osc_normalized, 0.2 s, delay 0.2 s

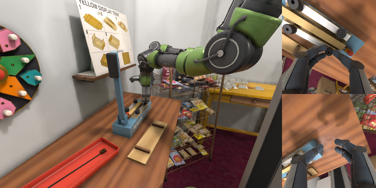R 529 -252 117, 0 0 -100, -48 -88 0, 29, tips 0 -23 145, 12 22 147, -12 22 147. L 487 -97 86, -2 6 -100, 42 -90 -6, 17, tips 0 18 146, 12 -15 146, -12 -16 147. Base. Camera 274 569 382, 31 -88 -35, -94 -34 2

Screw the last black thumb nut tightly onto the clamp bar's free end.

[0.000, 0.000, 0.000, 0.000, 0.000, 0.000, 0.55, 0.000, 0.000, 0.000, 0.000, 0.000, 0.000, 0.000, 0.000, 0.000, -0.001, -0.007, -0.005, -0.001, -0.003, -0.636, 0.99, 0.000, -0.025, -0.021, 0.000, 0.024, -0.014, 0.000, 0.017, -0.015, 0.000, 0.000, 0.000]
